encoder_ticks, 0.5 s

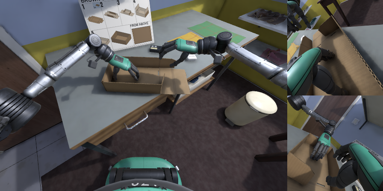R joints 74 48 -66 76 143 -57 -80, 591 -112 893, 9 58 -81, 14 80 59, 55, tips 15 12 124, 21 81 125, 4 82 125, -13 82 121, -27 85 109. L joints 67 33 -53 76 92 -77 -62, 565 96 795, 1 -3 -100, 3 100 -3, 96, tips 15 11 122, 21 -106 124, 4 -106 125, -13 -107 121, -28 -104 102. Torso joints 181. Base. Head 0 44. Camera 166 0 1216, 56 0 -83, 0 -100 0
2894,2597,1295,2916,3674,1400,1134,55,15,12,124,21,81,125,4,82,125,-13,82,121,-27,85,109,2810,2419,1440,2914,3090,1173,1344,96,15,11,122,21,-106,124,4,-106,125,-13,-107,121,-28,-104,102,181,0,0,2048,2048,2548

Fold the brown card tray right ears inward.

2948,2485,1295,2706,3632,1417,1150,55,15,12,124,21,81,126,4,82,125,-12,81,122,-27,85,109,2807,2416,1435,2906,3086,1173,1341,87,17,8,123,21,-107,123,5,-102,127,-12,-106,121,-28,-104,102,182,0,0,2048,2048,2548
